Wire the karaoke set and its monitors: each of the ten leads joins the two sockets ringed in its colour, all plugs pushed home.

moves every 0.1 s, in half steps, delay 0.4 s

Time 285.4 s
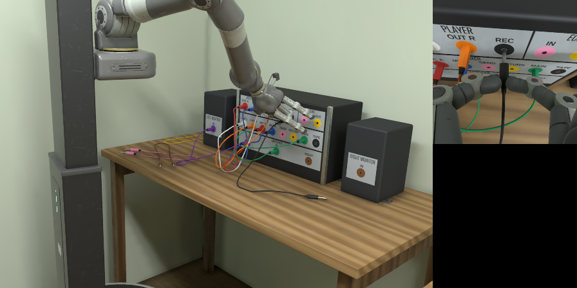C515 R561597683556565551567500426015t500479658i530620661m500518660r470619661e490487580

hold
Ri500503497r500501500
hold
hold
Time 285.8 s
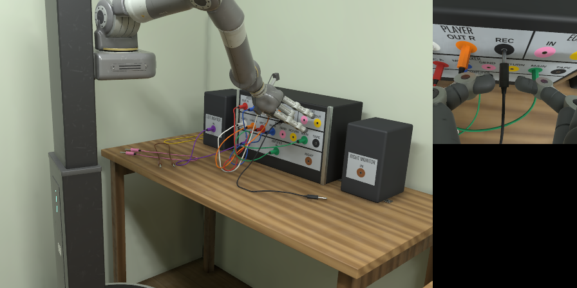C515 R561597683556565551567500426026t500474657i530623659m500524660r470624657e490487581

R501506502
R503514501
R503516501498498501500
R503514501
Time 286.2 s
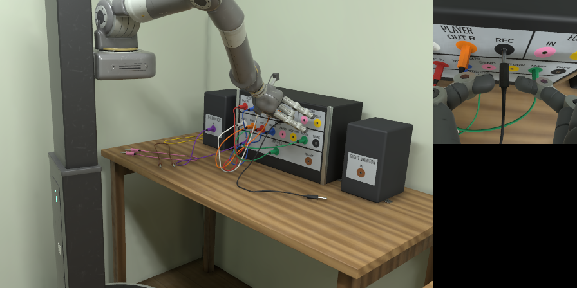C515 R561597683556565551567500426027t500474658i530622660m500524660r470626656e490487581

R501508502
R498502501
hold
hold
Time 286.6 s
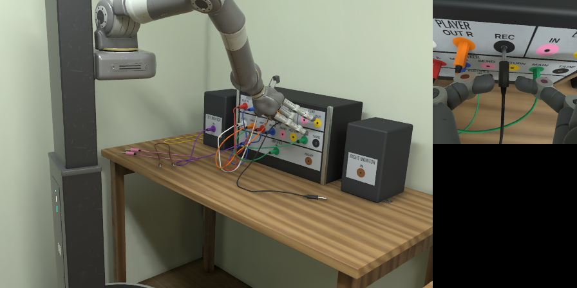C515 R562599684556565551568500427027t500474658i530622660m500524660r470625657e491489581

Rt500504500i500503497m500496500
Rt500505500m500495500
Rm500495500
Rt500503500m500495500
Rt500503500m500495500
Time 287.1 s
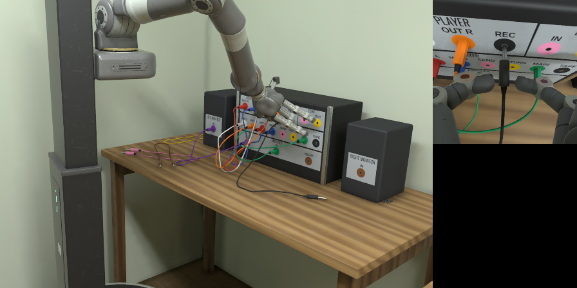C515 R562600684556565551568500427026t500474658i530622660m500524660r470625657e491490581

Rt500503500m500495500
Rt500504500m500495500
Rt500502498i500503497m500495497
Rt500509494i500500499m500483490r500496503
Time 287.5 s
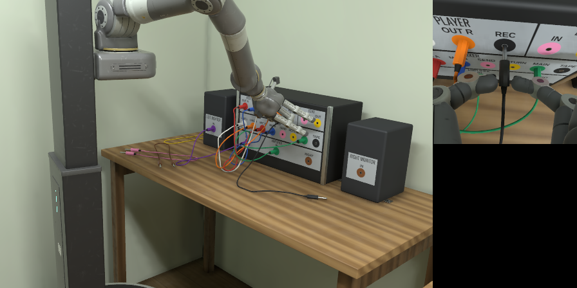C515 R562600684556565551568500427016t500479658i530621660m500518660r470625657e491490581

Rt500516489i500497503m500473481r500493506
Rt500518488i500494505m500471479r500493506
Rt500520488i500494505m500470479r500492506
Ri500493505r500492506
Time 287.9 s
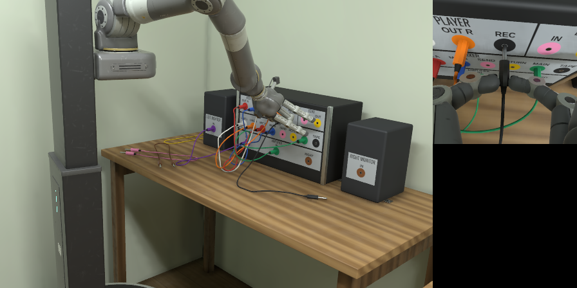C515 R562600684556565551568500427010t500481658i530621661m500514660r470625657e491490581

Ri500494504r500492506
Ri500496503r500492505
Ri500495503r500493505
R500496500496500506500
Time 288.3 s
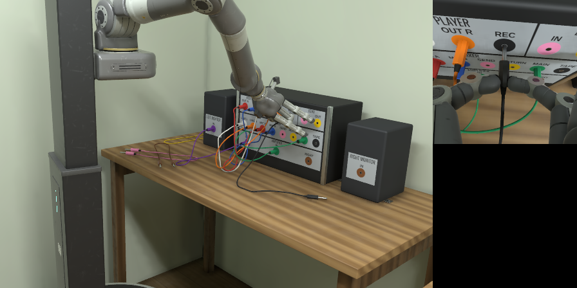C515 R562600684556565551568500427008t500482657i530613666m500513659r470615665e491490581

R499494503490502512500i500498501r500496502
R499490503483504517500i500497501r500501499
R501488502482504520500
R503488503487502516500i500496502m500469478r500498501
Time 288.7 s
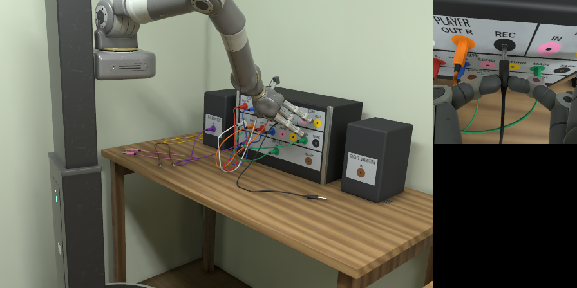C515 R562600684555566551568500427008t500483657i530607671m500513660r470607671e491490581

R507490506491502510500i500494503
R509494507
R511498511496500501500i500496502r500497501
R510498509i500497501
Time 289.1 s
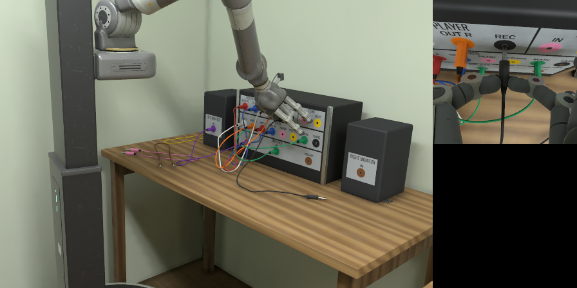C515 R562598684547577542566500425008t500483657i530603673m500513660r470606671e496471597

Ri500497501r500497501
R506500504r500496502
Rr500495502
hold
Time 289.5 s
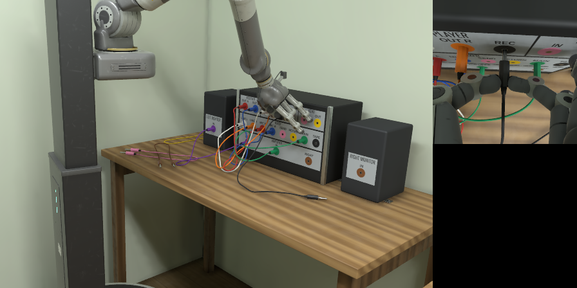C515 R563597685545580539566500425008t500483657i530597676m500513660r470600674e497464608

R506500504497500503500
R507498506496500506500
R505498509494500507500
R505500507494498507500
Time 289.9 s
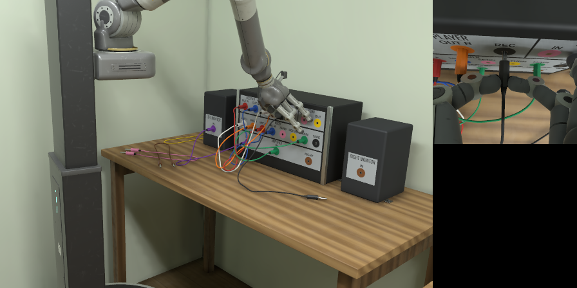C515 R563597685545580539566500425008t500483657i530595676m500513660r470596676e497464608

R506502504497498503500
R506504504501500497500
R505504502502500495500
R507500502505498496500
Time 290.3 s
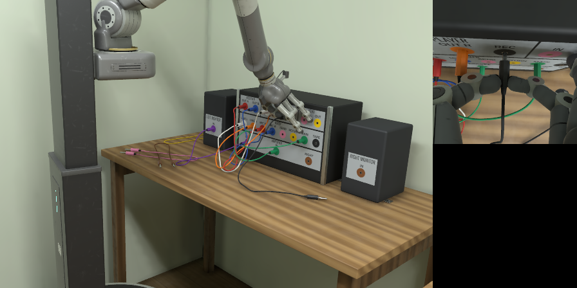C515 R563597686541583537566500425008t500483657i530595676m500513660r470595676e498459617

R505500502502498499500
R506498504
R506498504498500501500
hold
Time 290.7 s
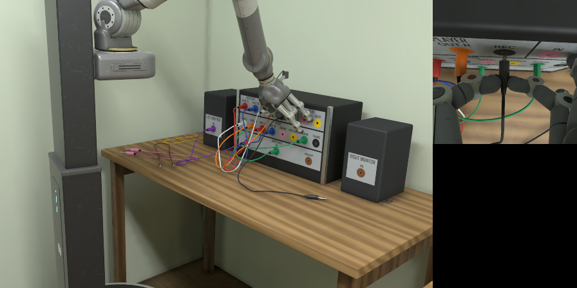C515 R563598686543582538566500425008t500483657i530595676m500513660r470595676e498461614

hold
R500500500500500500500
hold
hold
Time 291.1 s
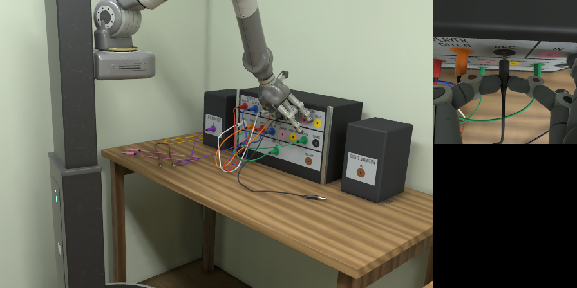C515 R563597686543582538565500424008t500483657i530595676m500513660r470595676e498461613

hold
Rt500512494m500480488
Rt500502499m500496498
Rt500499500m500501500
Rt500498500m500501500
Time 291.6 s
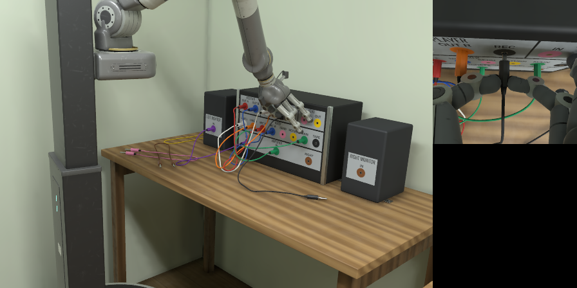C515 R563597686543582538565500424008t500483657i530595676m500513660r470595676e498461613

R497498497
R484490487498498501500
R474490478
R473504478t500501500i500511494m500501500r500511494
R480514482i500519489r500517491
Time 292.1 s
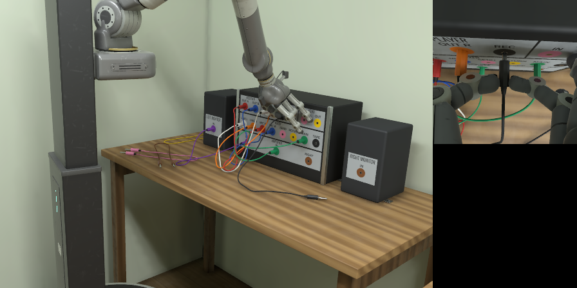C515 R563597686543582538565500424012t500480658i530595676m500515660r470595676e498461613

R491510493i500520488r500517490
Rt500501500i500518488r500515490
R498500501r500513490
Ri500507494r500510492
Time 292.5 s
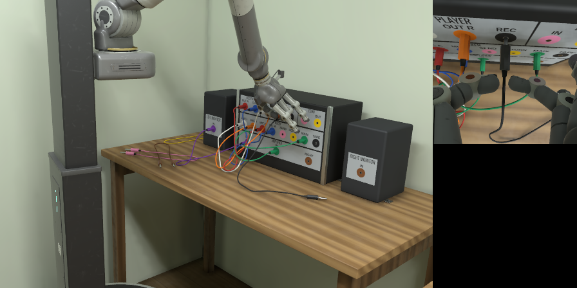C515 R558597681543582537566500425011t500481658i530600673m500515660r470600673e495460609

Rt500505500i500504497m500495500r500507494
Rr500504497
Rt500505500m500495500
Rt500504500m500495500
